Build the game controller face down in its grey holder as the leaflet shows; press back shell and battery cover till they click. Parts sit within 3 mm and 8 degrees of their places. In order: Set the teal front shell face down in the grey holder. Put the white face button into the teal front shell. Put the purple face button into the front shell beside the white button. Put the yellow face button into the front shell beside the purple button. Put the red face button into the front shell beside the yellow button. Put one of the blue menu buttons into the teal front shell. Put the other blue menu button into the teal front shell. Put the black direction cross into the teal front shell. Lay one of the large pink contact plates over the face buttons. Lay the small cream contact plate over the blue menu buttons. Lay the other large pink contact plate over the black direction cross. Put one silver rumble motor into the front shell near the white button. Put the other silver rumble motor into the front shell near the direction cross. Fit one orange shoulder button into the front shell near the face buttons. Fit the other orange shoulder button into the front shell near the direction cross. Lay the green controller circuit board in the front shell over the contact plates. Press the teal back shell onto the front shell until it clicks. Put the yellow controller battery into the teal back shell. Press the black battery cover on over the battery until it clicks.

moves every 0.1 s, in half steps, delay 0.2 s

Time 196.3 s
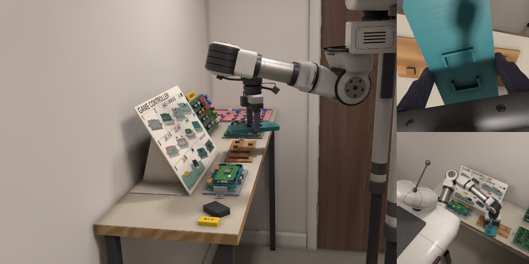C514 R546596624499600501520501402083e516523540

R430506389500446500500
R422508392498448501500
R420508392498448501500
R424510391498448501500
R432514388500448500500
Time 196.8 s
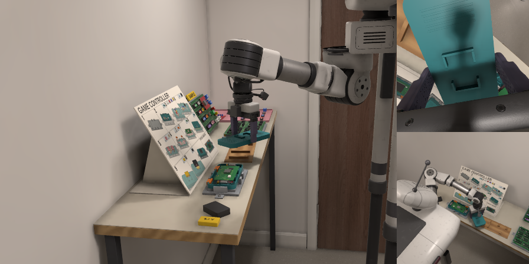C514 R531598593500600501565501424083e526521504

R447518383500446500500
R462520384499448503500
R483524402498458501500
R498524427500470500500
R501518461500484500500
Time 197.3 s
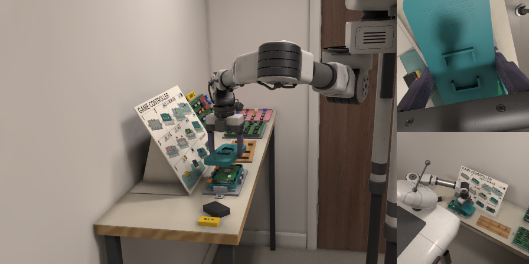C514 R514602562499600500593501463083e545522480

R500508487
hold
R500500500
R500500500
hold
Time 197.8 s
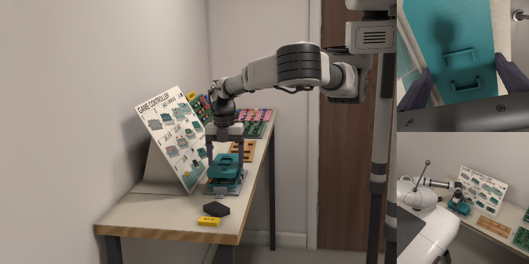C514 R514606552499600500597501477083e552523474

hold
R500506500500498500500
R500512500
R501516502
R498516501
R498512501
R500510500
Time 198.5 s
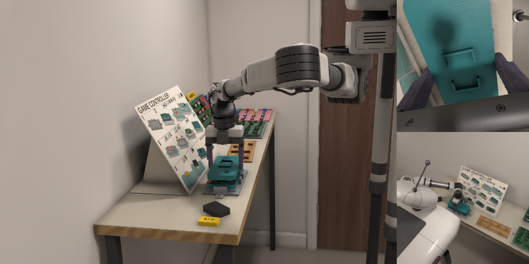C514 R514608553499600500597501477083e551524474

R500508500
R500506500
hold
hold
R500504500
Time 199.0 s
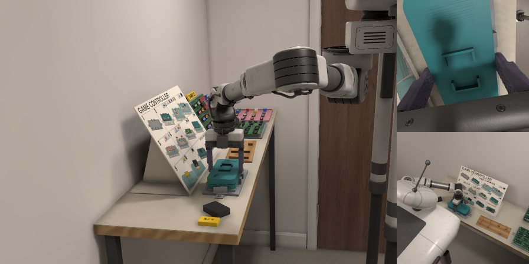C514 R514611553499600500597501477083e550526474

R500510500
R500514500
R500518500
R500522500
R500524500500500500500
R500528500
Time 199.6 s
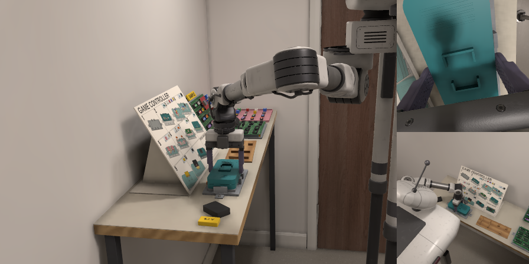C514 R514611553499600500597501477083e550526474

R499528498
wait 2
R500522500
R500514500
R500508500
R500504500500500500511
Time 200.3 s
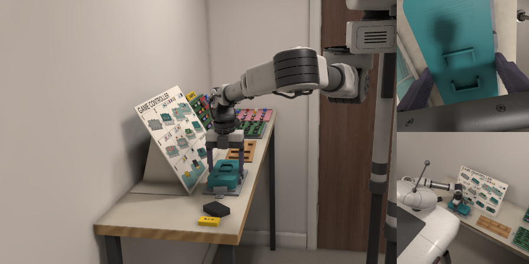C514 R514611553499600500597501477083e550526474

R500502500
hold
hold
hold
R500500500
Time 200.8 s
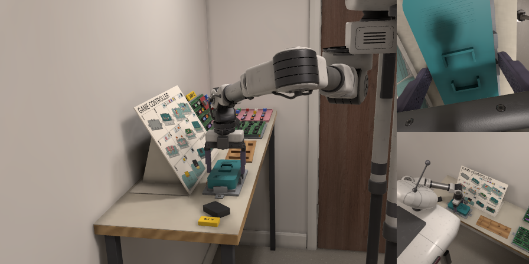C514 R514611553499600500597501477094e550526474

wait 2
R500478500
R499458498
R498448488500492500500
R495452472500482500460
R490464448500468500460
